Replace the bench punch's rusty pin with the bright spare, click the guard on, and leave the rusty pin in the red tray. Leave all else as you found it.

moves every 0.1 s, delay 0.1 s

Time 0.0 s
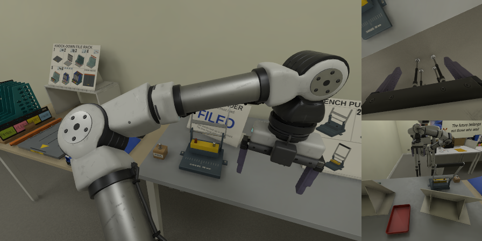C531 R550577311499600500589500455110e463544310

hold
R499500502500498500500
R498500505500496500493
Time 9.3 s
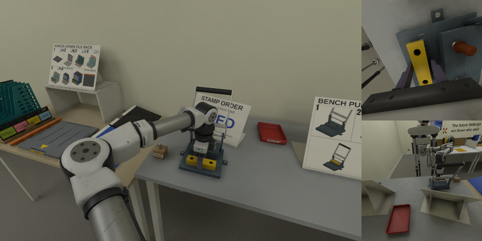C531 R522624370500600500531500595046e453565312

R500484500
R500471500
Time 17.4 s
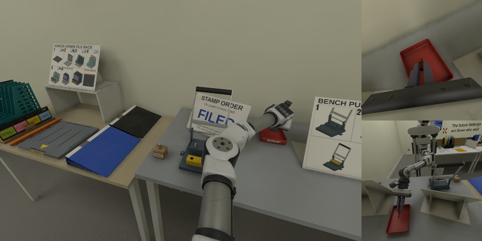C531 R622617426540566564585500447010e529581332

R501512502501500499520
R500505500
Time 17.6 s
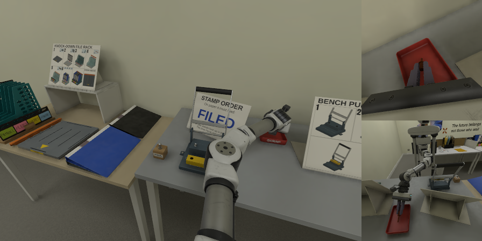C531 R623620427541565565585500447010e529582332

hold
hold
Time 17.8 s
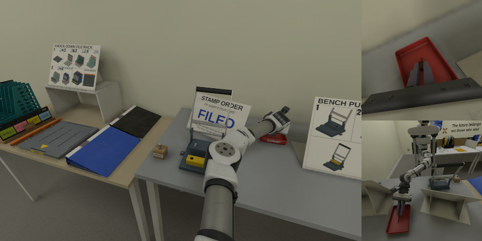C531 R623621427541564565585500447010e529583332

hold
R500500500
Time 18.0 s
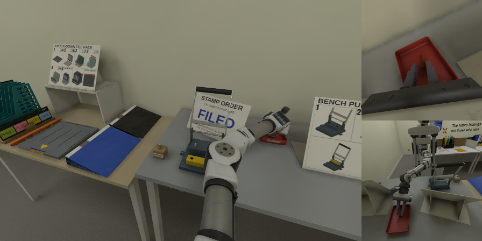C531 R623621427541564565585500447030e529583332

hold
hold
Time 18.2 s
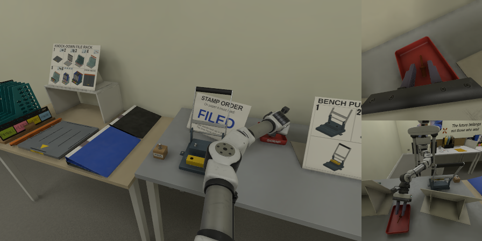C531 R623621427541564565585500447030e529583332

hold
R497492497499498500500
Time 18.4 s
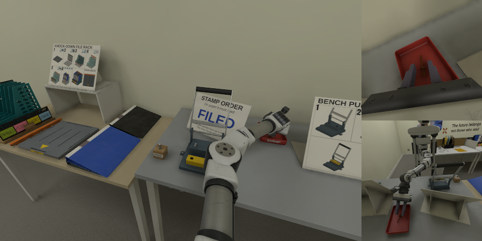C531 R623621427541564565585500447030e529583332

R494483492498496499503
R488470485496493499500
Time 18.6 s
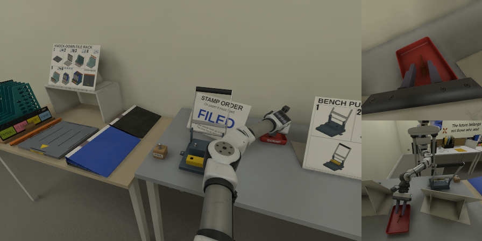C531 R622619426540565565586499448030e529582332

R482464479494490498500
R473466474493486497500
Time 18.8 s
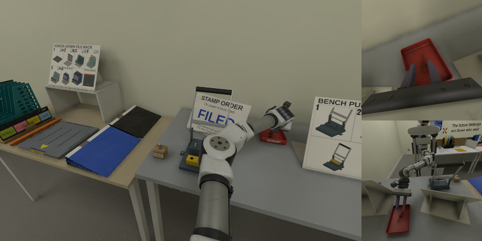C531 R618610421536567565590496456033e522574333

R464474470491484497500
R459484468490484497500
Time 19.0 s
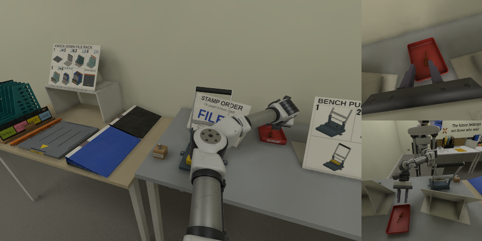C531 R611604414529570565594491467033e515569332

R457491468490483497500
R456495468490483496500
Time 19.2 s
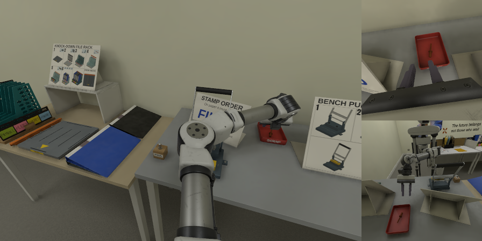C531 R604602409525573563596488476033e510566332

R456495468490483496500
R455495468490483497500
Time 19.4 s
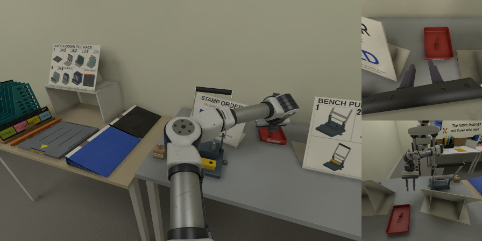C531 R592601400518578560598483493033e498562330

R456495467490483497500
R455496468490483497500
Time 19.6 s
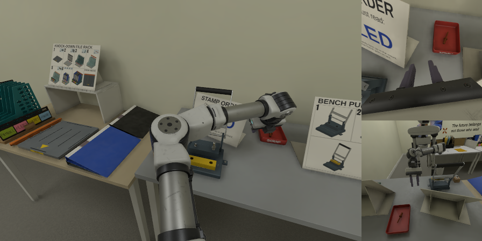C531 R582600393512581557598480507033e490559328

R454496470490483497500
R454497473490484497500
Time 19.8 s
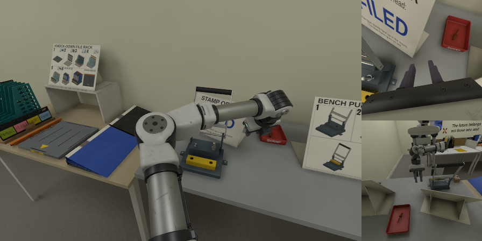C531 R572599387508585552596479521033e483557325

R454498477490484496500
R453498480490483496500
